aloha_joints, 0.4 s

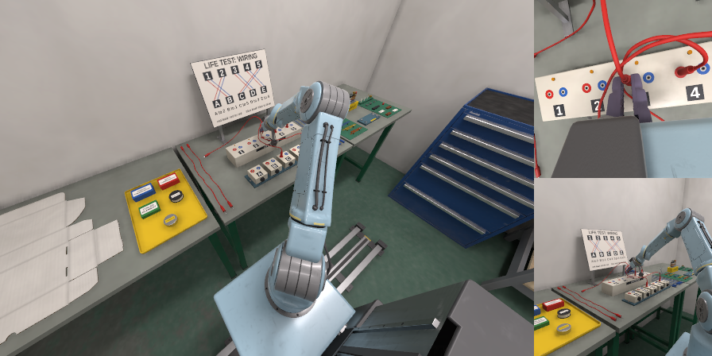R joints 52 45 28 89 23 15 -66, 666 -328 977, 71 -1 -71, -1 -100 1, 11. Torso joints 511. Base. Camera 3 137 1497, 54 -40 -74, -60 -80 0
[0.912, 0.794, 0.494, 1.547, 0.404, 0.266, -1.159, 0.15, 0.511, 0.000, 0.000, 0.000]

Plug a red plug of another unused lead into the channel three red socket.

[0.924, 0.820, 0.514, 1.558, 0.410, 0.228, -1.166, 0.00, 0.511, 0.000, 0.000, 0.000]
